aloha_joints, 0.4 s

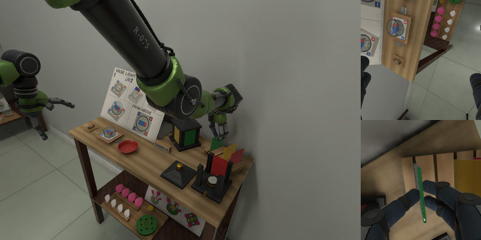R joints 10 32 44 34 -62 94, 682 -290 920, 8 -15 -99, -49 -87 10, 1, tips 0 -9 146, 12 9 147, -12 9 147. L joints 3 -35 136 0 -111 0, 291 234 1028, 50 3 -86, -86 -6 -50, 126, tips 0 75 145, 12 -74 147, -12 -74 147. Torso joints 816. Camera -63 -474 1457, 76 39 -52, 48 -87 6
[0.060, -0.614, 2.374, 0.002, -1.930, 0.008, 1.00, 0.000, 0.075, 0.145, 0.012, -0.074, 0.147, -0.012, -0.074, 0.147, 0.175, 0.567, 0.775, 0.602, -1.084, 1.632, 0.01, 0.000, -0.009, 0.146, 0.012, 0.009, 0.147, -0.012, 0.009, 0.147, 0.816]

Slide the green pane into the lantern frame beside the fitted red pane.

[0.061, -0.614, 2.374, 0.002, -1.930, 0.008, 1.00, 0.000, 0.075, 0.145, 0.012, -0.074, 0.147, -0.012, -0.074, 0.147, 0.175, 0.549, 0.834, 0.590, -1.119, 1.658, 0.00, 0.000, 0.007, 0.138, 0.012, -0.002, 0.142, -0.012, -0.003, 0.141, 0.816]
